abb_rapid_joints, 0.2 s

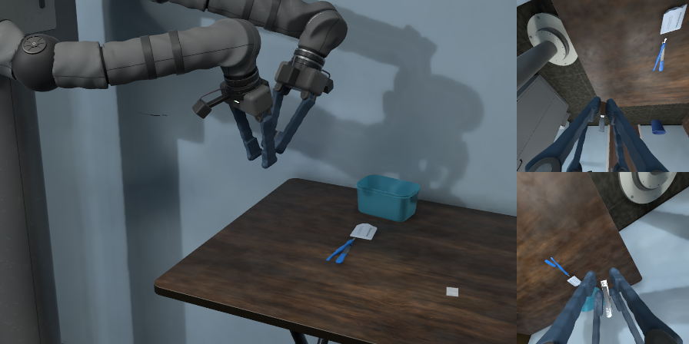R joints 70 -5 -62 49 -142 101 120, 632 127 171, -1 34 -94, -97 23 9, 28. L joints 93 -23 113 61 56 118 0, 638 158 186, -12 -48 -87, 97 -23 -1, 10. Camera 1487 -1040 678, -56 75 -35, 80 59 0
T_ROB_R: MoveAbsJ [70.3,-5.1,-61.5,48.9,-141.8,100.6,120.0], vmax, fine, tool0;
T_ROB_R: g_MoveTo 27.9;
T_ROB_L: MoveAbsJ [93.3,-23.4,113.0,60.7,55.9,117.9,0.4], vmax, fine, tool0;
T_ROB_L: g_MoveTo 9.8;

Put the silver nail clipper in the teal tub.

T_ROB_R: g_MoveTo 31.6;
T_ROB_L: g_MoveTo 0.0;
